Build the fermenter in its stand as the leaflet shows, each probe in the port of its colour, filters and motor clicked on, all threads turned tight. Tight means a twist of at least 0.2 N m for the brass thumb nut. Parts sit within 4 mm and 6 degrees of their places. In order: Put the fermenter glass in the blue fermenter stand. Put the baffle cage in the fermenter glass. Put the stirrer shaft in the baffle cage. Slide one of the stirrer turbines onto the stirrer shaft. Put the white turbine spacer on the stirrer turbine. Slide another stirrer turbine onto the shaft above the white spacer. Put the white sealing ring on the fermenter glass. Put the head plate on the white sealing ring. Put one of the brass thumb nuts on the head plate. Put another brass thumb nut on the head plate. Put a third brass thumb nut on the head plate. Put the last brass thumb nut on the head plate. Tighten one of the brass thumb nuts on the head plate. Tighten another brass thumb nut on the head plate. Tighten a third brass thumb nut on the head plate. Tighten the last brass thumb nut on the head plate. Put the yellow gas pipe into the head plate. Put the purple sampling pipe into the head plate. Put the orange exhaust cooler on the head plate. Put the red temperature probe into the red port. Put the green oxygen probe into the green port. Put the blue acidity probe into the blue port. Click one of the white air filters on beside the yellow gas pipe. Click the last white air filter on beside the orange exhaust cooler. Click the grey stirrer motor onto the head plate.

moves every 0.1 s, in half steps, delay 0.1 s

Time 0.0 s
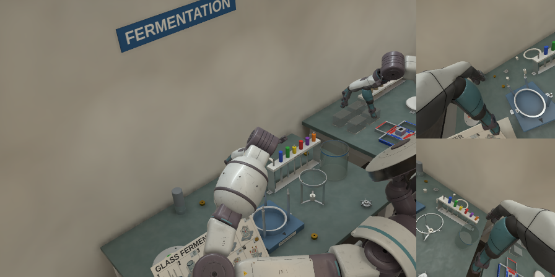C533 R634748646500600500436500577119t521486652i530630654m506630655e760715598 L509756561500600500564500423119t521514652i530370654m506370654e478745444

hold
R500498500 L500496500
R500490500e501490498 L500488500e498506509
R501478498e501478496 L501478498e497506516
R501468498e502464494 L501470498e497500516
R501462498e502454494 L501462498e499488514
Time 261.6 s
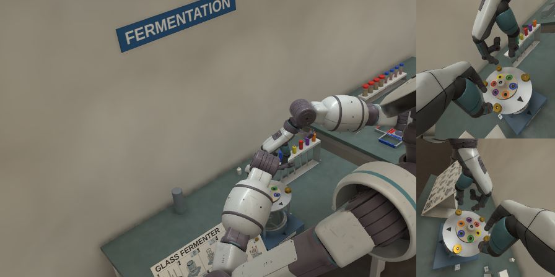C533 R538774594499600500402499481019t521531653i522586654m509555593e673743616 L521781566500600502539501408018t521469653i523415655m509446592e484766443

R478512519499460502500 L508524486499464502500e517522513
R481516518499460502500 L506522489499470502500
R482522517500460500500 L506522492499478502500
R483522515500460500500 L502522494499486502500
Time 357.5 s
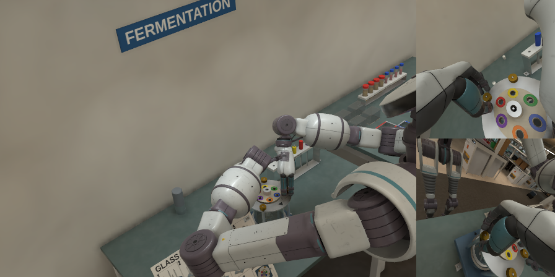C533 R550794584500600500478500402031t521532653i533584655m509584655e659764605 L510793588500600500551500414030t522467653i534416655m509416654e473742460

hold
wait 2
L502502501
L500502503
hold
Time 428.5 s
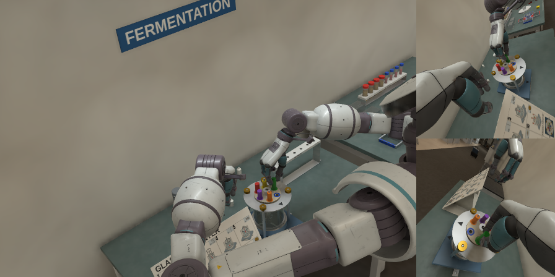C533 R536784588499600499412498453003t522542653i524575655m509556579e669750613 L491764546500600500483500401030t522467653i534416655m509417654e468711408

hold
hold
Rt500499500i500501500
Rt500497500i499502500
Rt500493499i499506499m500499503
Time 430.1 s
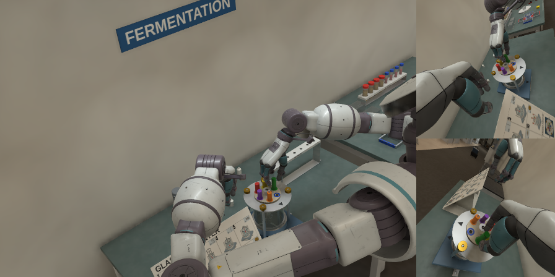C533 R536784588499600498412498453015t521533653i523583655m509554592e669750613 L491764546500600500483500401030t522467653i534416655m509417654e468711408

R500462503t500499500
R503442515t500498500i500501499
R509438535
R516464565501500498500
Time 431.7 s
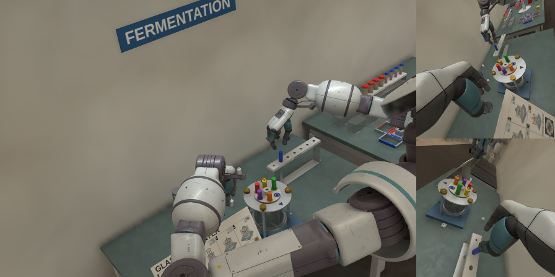C533 R550783648500600499411499454018t521531653i523584654m509554593e672741617 L491764546500600500483500401030t522467653i534416655m509417654e468711408

R505522516503500500500
R502514504
hold
R500500500
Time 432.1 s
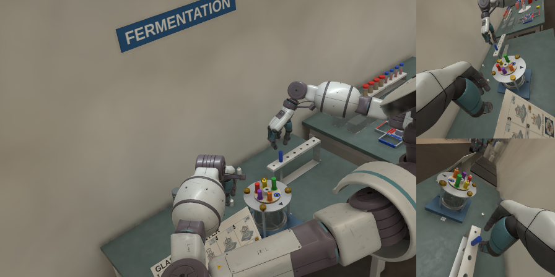C533 R551786651500600500412500453018t521531653i523584654m509554593e671742616 L491764546500600500483500401030t522467653i534416655m509417654e468711408

hold
hold
hold
R500516497
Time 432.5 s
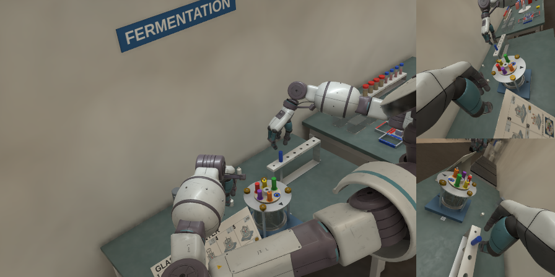C533 R551787651500600500411500453018t521531653i523584654m509554593e671742616 L491764546500600500483500401030t522467653i534416655m509417654e468711408

R500532497
R501546498e500512497
R500544500t501502500
R500538500t500505500i500497500
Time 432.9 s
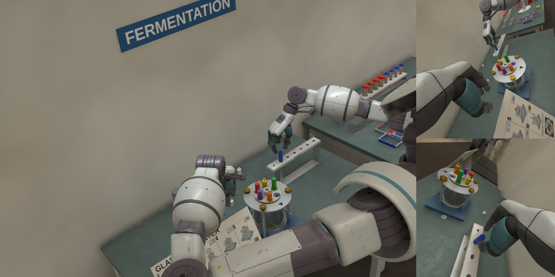C533 R551794651500600500411500453017t521531653i523584654m509554593e671745616 L491764546500600500483500401030t522467653i534416655m509417654e468711408

R501528498
R500514500t500504500i500496500
Rt500503500i500496500
Rt500499500i500499500
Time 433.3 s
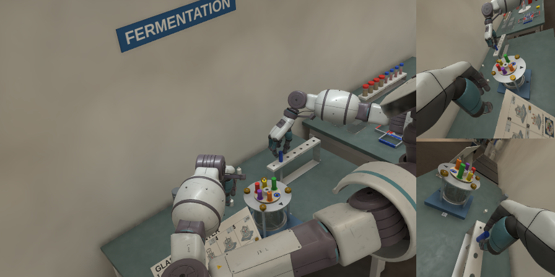C533 R551798651500600500411500453010t521537653i523580655m509554593e671746615 L491763546500600500483500401030t522467653i534416655m509417654e468711408

Rt501504499i501496499m500500499
Rt500501500i500499500m499500500
Rt500504500i500497500
Ri500498501m500500501
Rt500504500i500497500
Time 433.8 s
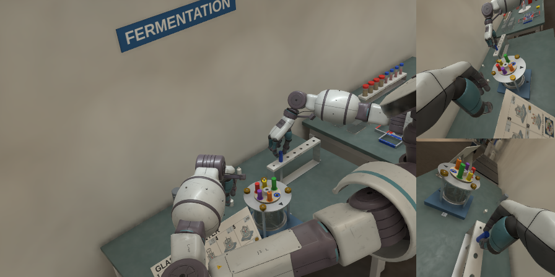C533 R551798651500600500411500453006t521539653i523578655m508554592e671746615 L491764546500600500483500401030t522467653i534416655m509417654e468711408

Rt500501500i500499500
Rt501509497i502490497m500500498
Rt502518494i503482494m500499496
Rt502521492i503479492
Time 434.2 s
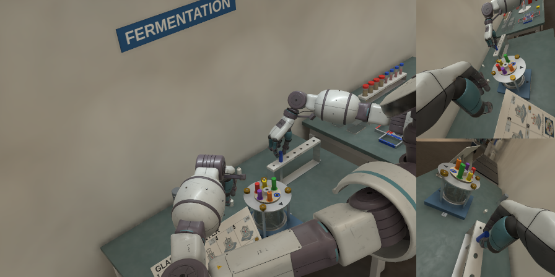C533 R551798651500600500411500453003t521541653i524576655m509554592e671746615 L491764546500600500483500401030t522467653i534416655m509417654e468711408

Ri503480492m500500496
Rt503521493i504479492m500500496
Rm500500496
Rm500500496
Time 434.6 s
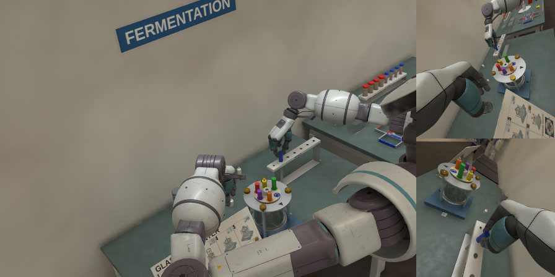C533 R551798651500600500411500453001t521542652i524575654m509554587e671746615 L491763546500600500483500401030t522467653i534416655m509417654e468711408

R500496500
R500480500m500500496
R500458500
R500434500t504521493m500501497
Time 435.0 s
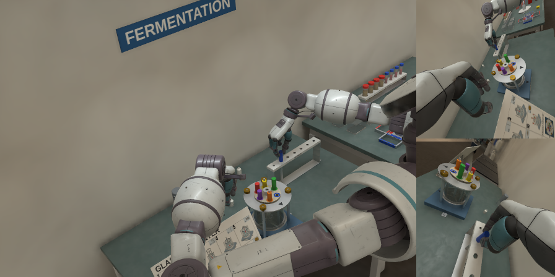C533 R551796651500600500411500453001t520542652i525575654m509554582e671745615 L491764546500600500483500401030t522467653i534416655m509417654e468711408

R500418500
R500410500e498460516
R500408500t505521493m500501498e495458516
R500408500498500499500e493458515
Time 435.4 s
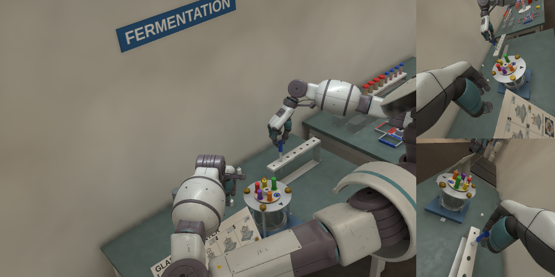C533 R551779651500600501412500453002t521542652i525575654m509555580e672738618 L491763546500600500483500401030t522467653i534416655m509417654e468711408

R499412494
R494416472498508499500
R489422446500516500500
R484434422500522500500
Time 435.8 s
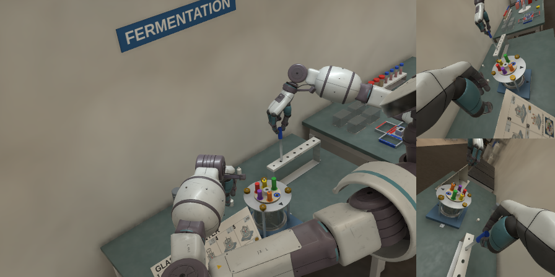C533 R550761647500600500410500457002t521542652i525575654m509556578e673732620 L491764546500600500483500401030t522467653i534416655m509417654e468711408

R484440409500526500500
R482446405500528500500
R482446408500530500500e514480505
R482446408498530499500e505478506
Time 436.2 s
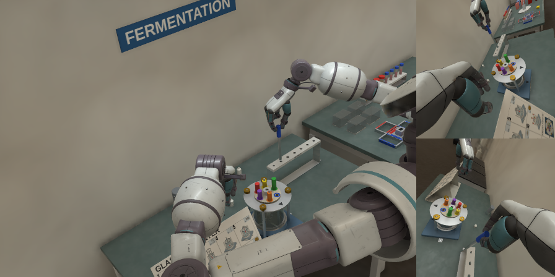C533 R547749629501600501403501474002t521542652i525575654m509556578e676729621 L491763546500600500483500401030t522467653i534416655m509417654e468711408

R482446405497530500500e495478506
R480446404499528502500
R482446405499528502500
R482448405499528502500t506521493i502480493
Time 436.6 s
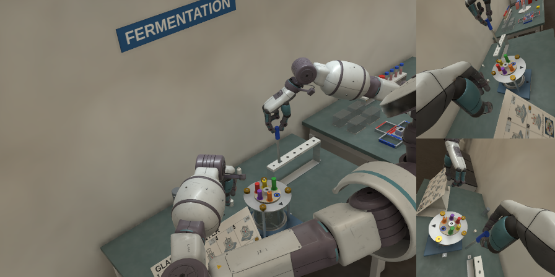C533 R543738610500600501400501495002t521542652i525575654m509556578e673724622 L491763546500600500483500401030t522467653i534416655m509417654e468711408

R482454405498528499500
R481472400498528499500
R481498400498526499500
R483538417500516500500
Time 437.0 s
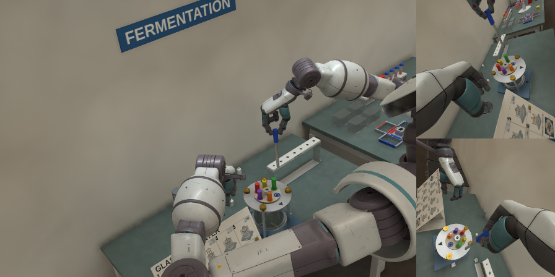C533 R540731590501600500401501515002t523543652i524575654m509555578e663722623 L491763546500600500483500401030t522467653i534416655m509417654e468711408

R490568441500506500500
R496582469
R498572486
R500552497e512522494
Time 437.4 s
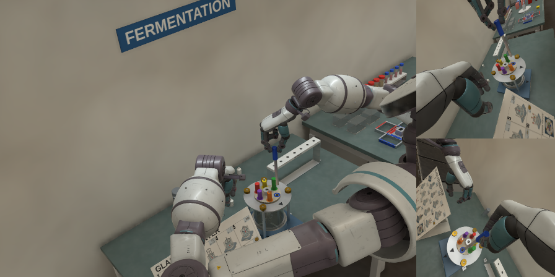C533 R538744579501600500402501520002t523543652i524575654m509555578e661730621 L491764546500600500483500401030t522467653i534416655m509417654e468711408

R501534498
R501516498
hold
hold
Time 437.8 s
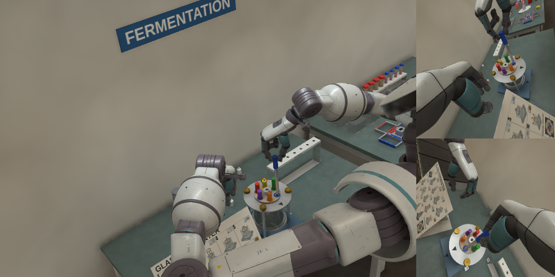C533 R538750579501600500402501520002t523543652i524575654m509555578e663732620 L491763546500600500483500401030t522467653i534416655m509417654e468711408

hold
R500502500502500501500
R501506498505500504500t503520493i504479492
R502510497505500504500
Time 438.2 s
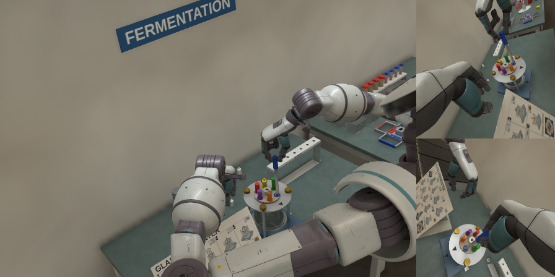C533 R538751579500600501402499520002t523543652i524575654m509555578e663732620 L491764546500600500483500401030t522467653i534416655m509417654e468711408

R503512500502502504500
R502512501
R502512501502500501500
R500510500
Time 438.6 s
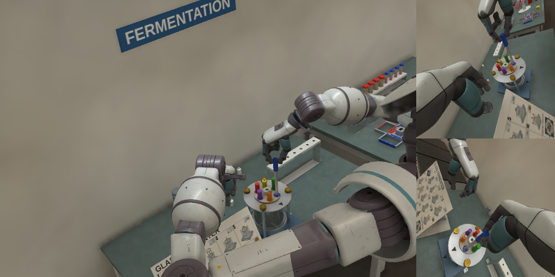C533 R538753579498600502402497521002t523543652i525575654m509555578e665734620 L491764546500600500483500401030t522467653i534416655m509417654e468711408

R500510500
R500508500
hold
hold
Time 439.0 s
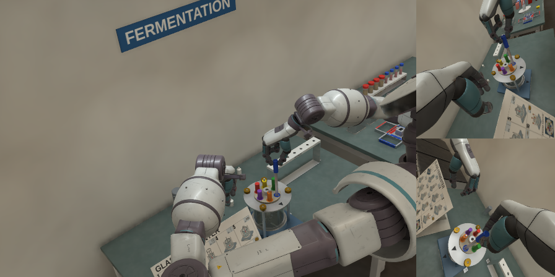C533 R538755579498600503402497520002t523543652i525575654m509555578e665735619 L491763546500600500483500401030t522467653i534416655m509417654e468711408

hold
R498518499
R498536499
R501554498
R500560500
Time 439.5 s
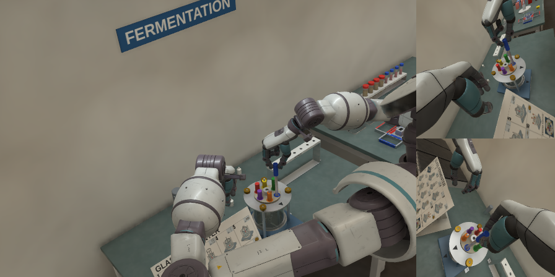C533 R538761579498600503402497520002t523543652i525575654m509555578e666738618 L491764546500600500483500401030t522467653i534416655m509417654e468711408

R501566498
R500566500e519528489
R500566500e519524489
R500560500
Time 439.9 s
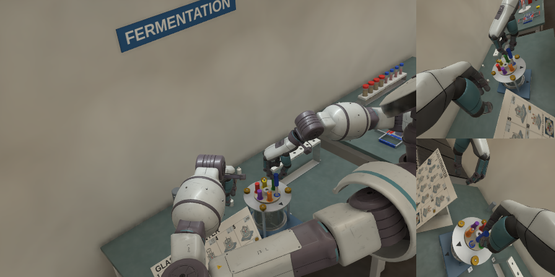C533 R538775579498600503402497520002t523543652i525575654m509555578e670744616 L491763546500600500483500401030t522467653i534416655m509417654e468711408

R501550498
R501536498
R500524500
R500518500
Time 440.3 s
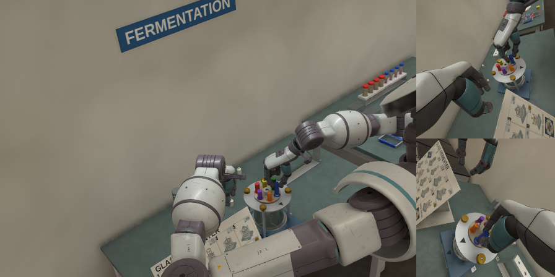C533 R538783578498600503402497520002t523543652i525575654m509555578e671748614 L491764546500600500483500401030t522467653i534416655m509417654e468711408

hold
hold
R500500500
hold
Rt502515495i502484494
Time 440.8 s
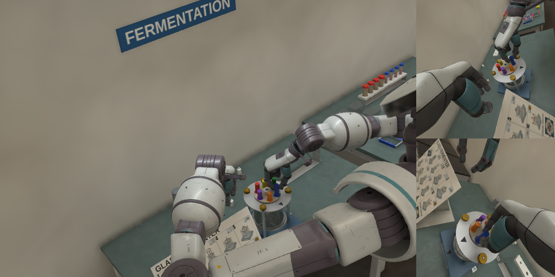C533 R538784578498600503402497520002t523542652i525575654m509555578e672749613 L491764546500600500483500401030t522467653i534416655m509417654e468711408

Rt501505499i501494499
Rt500499500i500501500
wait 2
Rt501500500i500501500
Rt501497500i500503500
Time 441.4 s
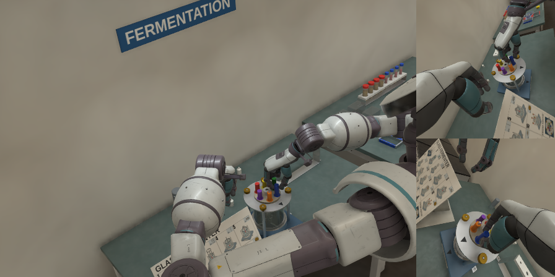C533 R538784578498600503402497520006t522540653i525578655m509555578e672749613 L491764546500600500483500401030t522467653i534416655m509417654e468711408

Rt500493500i499505500m500499504
Ri498505500m500499507
Rt499496500i499503500m500500507
Ri499501500m500500508
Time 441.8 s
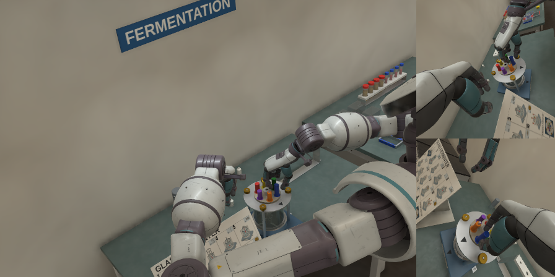C533 R538784578498600503402497520014t522534653i523583655m509554584e672749613 L491764546500600500483500401030t522467653i534416655m509417654e468711408

Rm500500503
Rm500500503
Rm500500503
hold
R500496500m500500503
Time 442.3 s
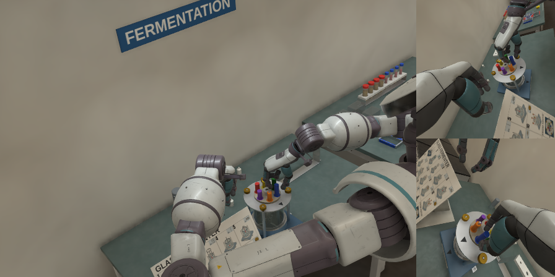C533 R538784578498600503402497520015t522534653i523583655m509554590e672749613 L491764546500600500483500401030t522467653i534416655m509417654e468711408

R500480500m500500502
R498458503500498500500t499497501i499502500
R485438513500494500500t499496501i499503500
R468432528500488500500i500503500
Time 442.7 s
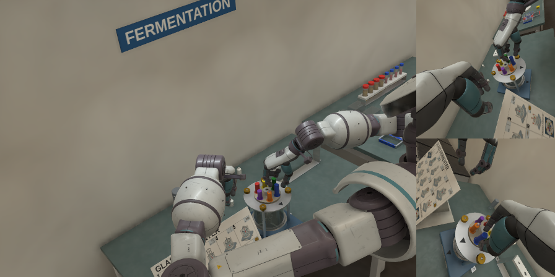C533 R538779579498600503402497519017t522532653i523584655m509554592e670745615 L491763546500600500483500401030t522467653i534416655m509417654e468711408

R444452550503478500500
R426482567504470498500e449466514
R417506575504464498500e444474510
R416514576503464500500
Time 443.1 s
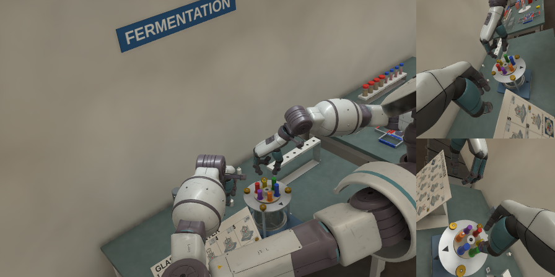C533 R526771589498600504400498503020t521530654i523586655m509554592e660739618 L492764545500600500483500401030t522467653i534416655m509417654e468711408

R421530573504464501500
R425542568506464502500
R432562562506464502500
R438574558504464501500
